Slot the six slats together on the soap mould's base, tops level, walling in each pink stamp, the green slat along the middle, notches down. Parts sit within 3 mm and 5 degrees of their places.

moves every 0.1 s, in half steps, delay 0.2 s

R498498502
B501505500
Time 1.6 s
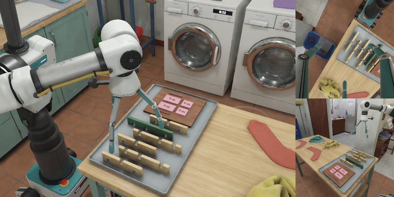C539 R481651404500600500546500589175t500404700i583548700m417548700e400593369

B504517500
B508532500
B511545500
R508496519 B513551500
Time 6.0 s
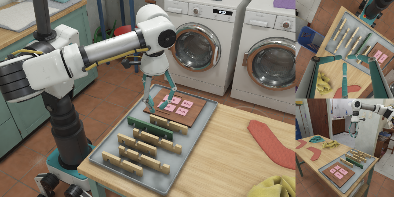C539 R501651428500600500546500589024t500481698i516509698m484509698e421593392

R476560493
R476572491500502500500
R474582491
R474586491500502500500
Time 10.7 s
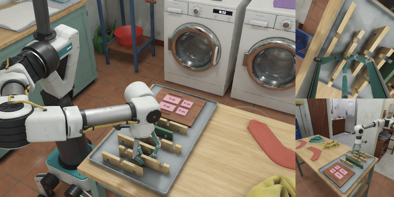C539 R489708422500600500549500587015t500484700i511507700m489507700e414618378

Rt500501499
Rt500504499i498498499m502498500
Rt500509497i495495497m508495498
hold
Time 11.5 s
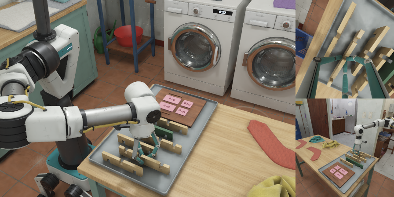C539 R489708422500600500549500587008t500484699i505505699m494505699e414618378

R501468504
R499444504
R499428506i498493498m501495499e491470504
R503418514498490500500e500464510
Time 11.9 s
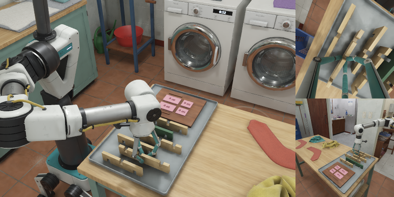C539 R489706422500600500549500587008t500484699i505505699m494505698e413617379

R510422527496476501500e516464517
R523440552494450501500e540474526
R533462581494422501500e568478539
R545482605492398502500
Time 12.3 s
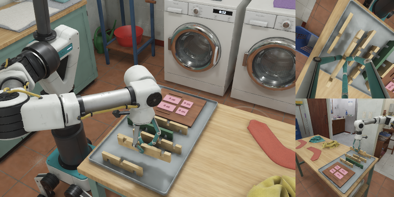C539 R490693425500600499542501591008t500484700i505505699m493505698e413611380

R552490622490382502500
R552494630489374498500
R554498632489370496500
R552498630491370494500
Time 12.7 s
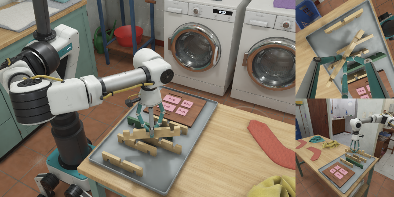C539 R498690441501600495485505599008t500484700i505505699m493505698e426608388

R552498630492370493500m500495499e575506566
R552498628494370491500e566512560
R554498628496368491500e561520557
R553498626498368490500e556526553
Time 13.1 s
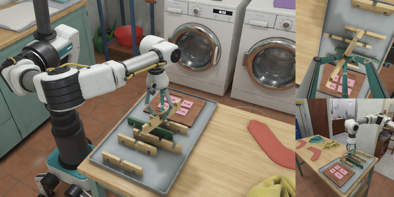C539 R508690462508599493422511561008t500484700i505505699m493504698e442608400

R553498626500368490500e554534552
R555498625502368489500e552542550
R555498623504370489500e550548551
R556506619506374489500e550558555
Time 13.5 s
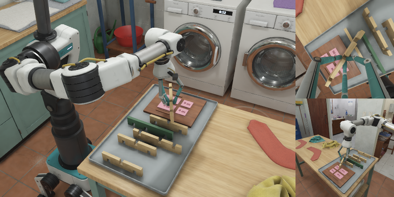C539 R516690481515599500401515500008t500484700i505505699m493504698e452611410

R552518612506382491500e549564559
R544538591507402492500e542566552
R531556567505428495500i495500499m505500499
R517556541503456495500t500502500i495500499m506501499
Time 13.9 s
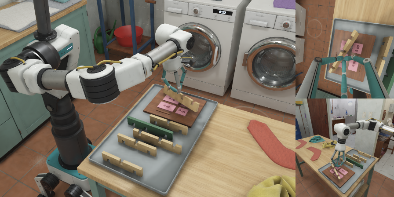C539 R527692504514598515432521430002t500490698i504500698m492500698e461620420

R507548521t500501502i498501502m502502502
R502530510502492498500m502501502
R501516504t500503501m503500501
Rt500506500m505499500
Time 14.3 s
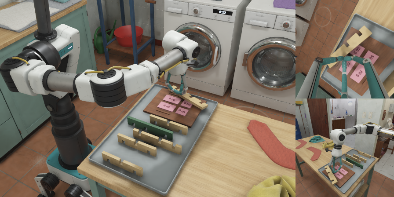C539 R530701511512597520452523415001t500491699i504502700m493502699e466628426

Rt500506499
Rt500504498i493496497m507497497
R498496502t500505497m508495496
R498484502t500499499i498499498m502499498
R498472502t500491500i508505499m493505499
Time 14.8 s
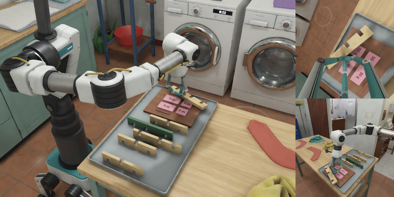C539 R530702511512597521453524415000t500494700i504502701m495503700e466630426

R498456498t500486500i513508499m487508499
R494450489498500500500i512507500m488507500
R482456465497500503500i507504500
R471468439495500503500
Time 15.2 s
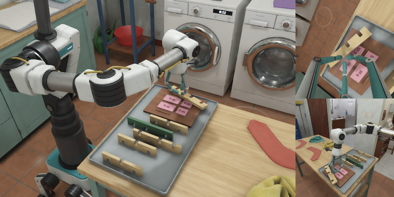C539 R530698511512597521453524415021t500482699i514508699m486508699e465628426

R457484403491500506500
R448492378487500507500
R440496361485500507500
R436496354486500509500
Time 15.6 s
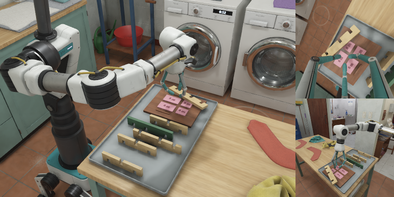C539 R526693502511598518453521415029t500479699i518510699m482510699e462624419

R434498353486500509500
R434498353486500509500e421490415
R434500354486500509500e418488421
R438502360486500509500
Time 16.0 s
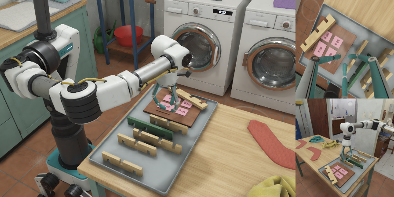C539 R514693474506599510452512413029t500479699i518510699m482510699e450623403

R445514377488500509500
R454522399489500506500
R469522433493500506500
R482516463495500503500
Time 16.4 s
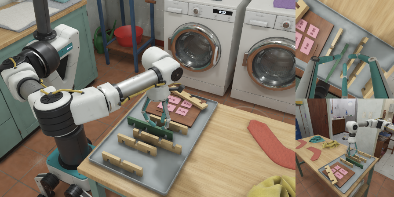C539 R504694450502600503451503413029t500479699i518510699m482510699e437621391

R493508485
R497504497
hold
hold
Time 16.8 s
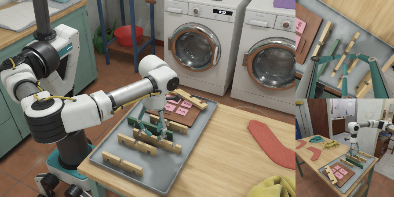C539 R501697443500600500451500413029t500479699i518510699m482510699e431623387

hold
hold
R498498502
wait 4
R498498502
hold
hold
R498502500
R498508500
R498520500
R498530502
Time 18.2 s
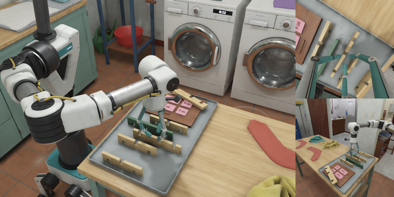C539 R500698443500600500451500413029t500479699i518510699m482510699e431623387

R498538502
R498540502
R498538502
R498530502
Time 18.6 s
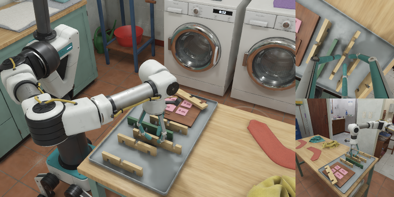C539 R500702442500600500451500413029t500479699i518510699m482510699e431625386

R500520502
R500512502t500502500i498499500m502499500
Rt500504500i496498500m504498500
Rt500504500i496498500m504498500
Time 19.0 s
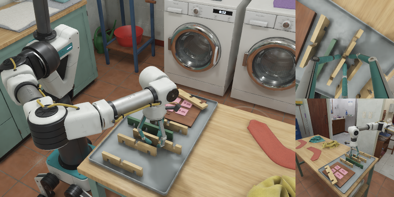C539 R500708442500600500451500413029t500479699i518510699m482510699e432628386

Rt500500501i496498500m504498500
Rt500498500i496498500m504498500
Ri496497500m504498500
Ri496497500m504497500
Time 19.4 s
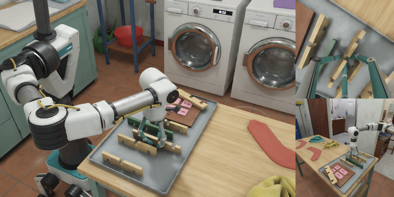C539 R500709442500600500451500413020t500482700i514508699m486508699e432628386

Ri496497500m504497500
Ri496498500m504497500
Ri496498500m504498500
Ri496498500m504498500
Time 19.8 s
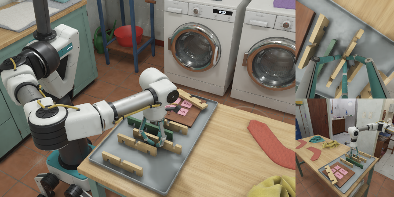C539 R500709442500600500451500413014t500480699i509505699m491505699e432628386

Ri496497500m504497500
Rt500504499i496497498m504497498
Rt500506498i493496496m506496496
hold
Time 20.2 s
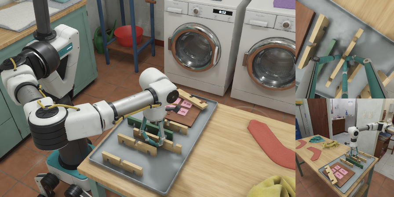C539 R500709442500600500451500413009t500480699i506503700m495503700e432628386

Rt500506498i493496497m507496497
R499496504t500506499
R499484504
R498468502
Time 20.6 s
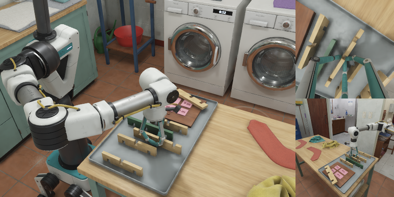C539 R500709442500600500451500413007t500481699i504503699m495503699e432628386

R498446502
R499430504e497468503
R503422514e504462509
R511422530498500502500e519456523
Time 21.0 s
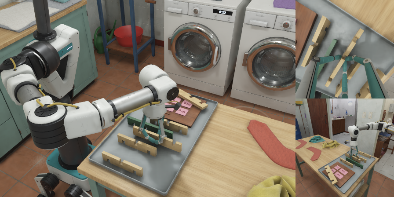C539 R500705443500600500451500413007t500482699i505503699m495503699e432627386

R522440563495500503500e551464546
R535460597491500506500e578470571
R546478631489500506500
R555492652487500507500
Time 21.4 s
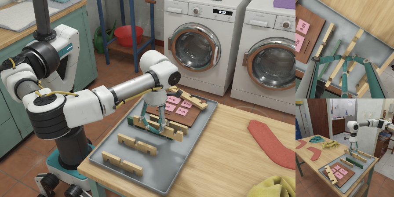C539 R502693446500600499451499413007t500482699i505503699m495503699e434620390

R554504658485500507500
R551516653487500505500
R541536624489500504500
R530552592
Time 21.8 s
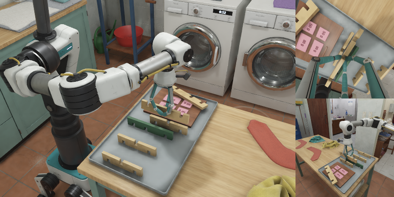C539 R510691468495600492452491413007t500482699i505503699m495503699e453616409

R518554554496500501500
R508544527
R502528512
hold
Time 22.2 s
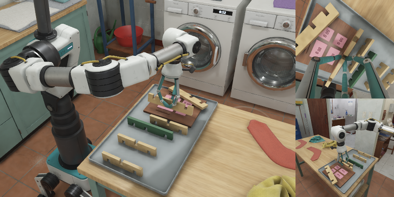C539 R516698486492599487452485414007t500482699i505503699m495503699e464620427

hold
R498500502
hold
hold
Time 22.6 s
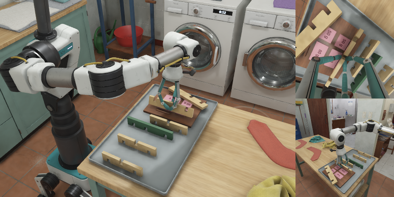C539 R516702487493599487452485414007t500482699i505503699m495503699e465622428

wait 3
R498500498502498500500
R497504495504498499500
R497508495
R498508498
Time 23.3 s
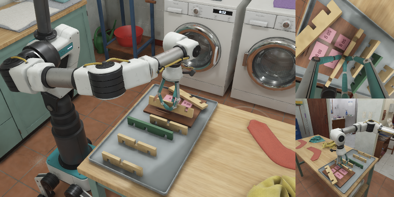C539 R516702486493599487452486413007t500482699i505503699m495503699e465622427

R498508500
R498506502
R501504504
R501502506502500498500
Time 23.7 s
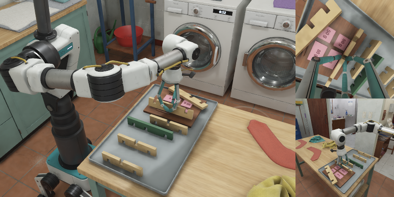C539 R516704486493599489453487413007t500482699i505503699m495503699e465623426

R501502504505500495500
R498502500511500494500
R495502497516500490500
R495504495518500490500
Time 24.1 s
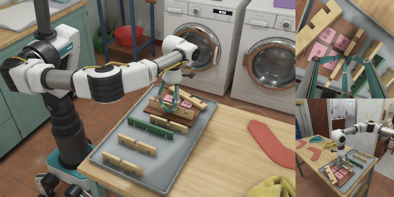C539 R516705486495599490452489413007t500482699i505503699m495503699e464624425

R494502493520500490500
R494502493520500490500e470514447
R495502495515500493500e477510460
hold
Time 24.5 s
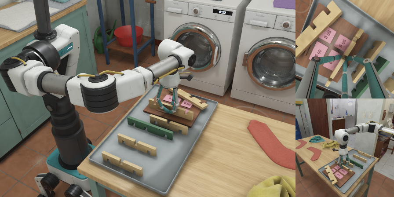C539 R516706486500600501452501412007t500482699i505503699m495503699e461626417

hold
hold
hold
Rt500503499i497498499m503498499
Rt500501500i500500501m501500500
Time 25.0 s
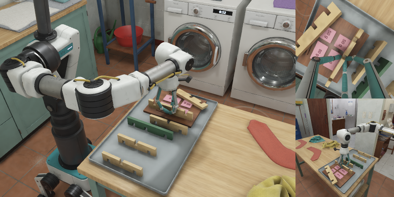C539 R516706485503600506452507412007t500482699i505503699m495503699e458627412

Rt500499500i501500500m499500500
Rt500498500i501501500m498501500
Rt500498500i502501499
Rt500497500i503501500m498501500
Rt500494500i510505500m490505500
Rt500496500i511506500m489506500
Rt500499500
Rt500503500
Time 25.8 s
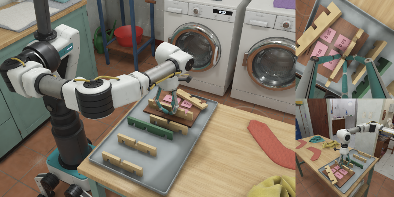C539 R516706485503600506452507412018t500476699i510506699m490506699e458627412

R498490502t500504500
R498476502
R498456502t500494500i506504500m493504500
R498438502t500488500i511506500m489507500
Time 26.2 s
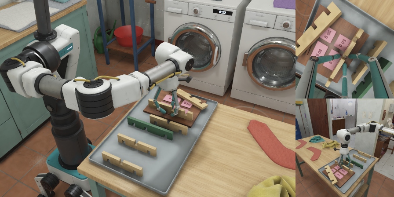C539 R516706485503600506452506412030t500477699i518511699m482510699e458627412

R500432502500508498500t500484500i515508500m485509500
R503438505500522498500t500488500i511506500m489506500
R506456507500546500500
R513474512502576500500t500498500
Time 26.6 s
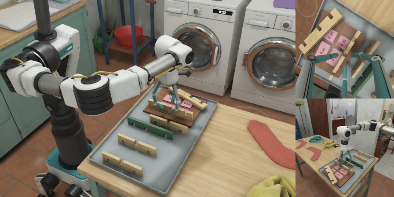C539 R516698485503600506452507413055t500466699i529517699m471517700e457622412

R517490513502600498500
R520496516502618498500
R520498518501628496500
R522498518501632496500e514470538
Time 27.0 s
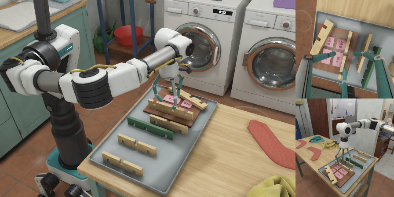C539 R518692486506600505423508436068t500459699i535520699m465520699e457618414

R524498517499634496500
R524498517499634496500
R525498519499636496500
R525498519497636497500
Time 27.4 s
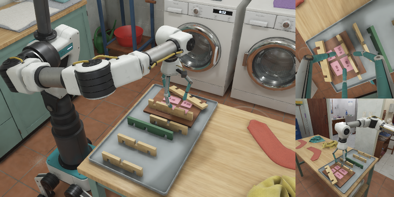C539 R522692488509600499401509505068t500459699i535520699m465520699e459613420

R525498519497634497500
R525498519495634497500
R526498517495634497500
R526498515496634499500
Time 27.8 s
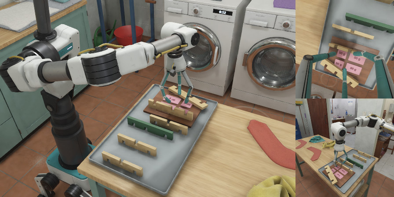C539 R526692491507599491433511573068t500459699i535520699m465520699e463610430

R528498517496634499500
R528500515496634499500
R526504515496626499500
R521512512498612500500
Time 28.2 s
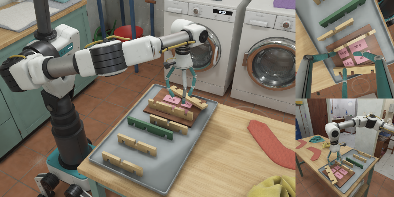C539 R530692493499599486503514599068t500459699i535520699m465520699e467610441

R516514509498586500500
R509510506498556500500
R505506505498530500500
R501502504500514498500
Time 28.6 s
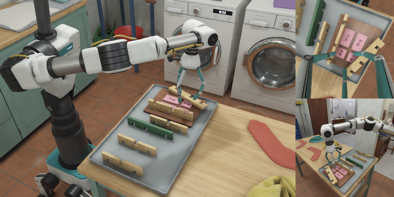C539 R534694494490599489563515576068t500459699i535520699m465520699e470614449

hold
hold
hold
hold
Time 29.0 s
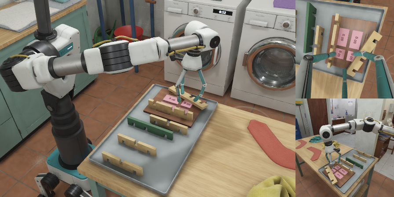C539 R534695495488599490573516567068t500459699i535520699m465520699e470615450

hold
R498500500
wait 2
R498498502
B500501500
B500510500
B500525500
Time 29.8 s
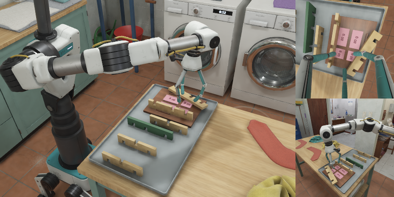C539 R534695495489599490573515567068t500459699i535520699m465520699e470615449

B500538500
B500544500
B500539500
B500524500
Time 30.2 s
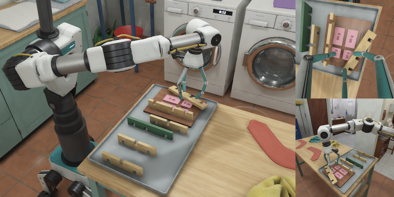C539 R538695502489599490573515567068t500459699i535520699m465520699e475616459

hold
hold
hold
hold
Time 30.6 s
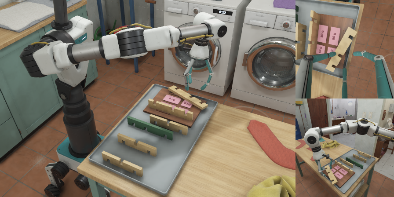C539 R545696516488599488573517566068t500459699i535520699m465520699e480615468

hold
hold
hold
hold
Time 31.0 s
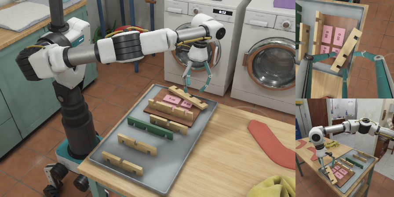C539 R543695512489599490573515567068t500459699i535520699m465520699e479615467

hold
hold
R494502501
R492510502502500498500
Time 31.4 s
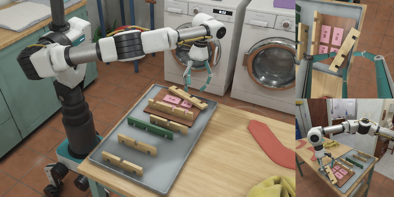C539 R544695513489599490573515567068t500459699i535520699m465520699e480615468

R492520500
R493530497
R493538497500500500500
R493542497
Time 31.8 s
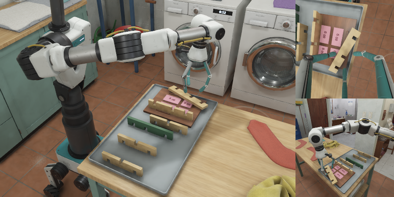C539 R543697513489599490573515567068t500459699i535520699m465520699e479615466

R493540497
R496534499
R496524499
R496516501
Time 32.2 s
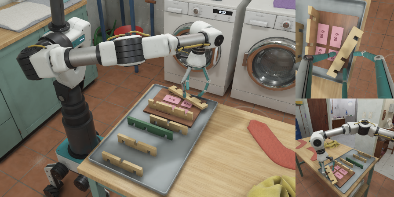C539 R542703512489599490573515567068t500459699i535520699m465520699e480618465

R496508499
Rt500503500i498499500m502499500
R496502499t500508500i493496500m507496500
Rt500512500i490494501m510494500
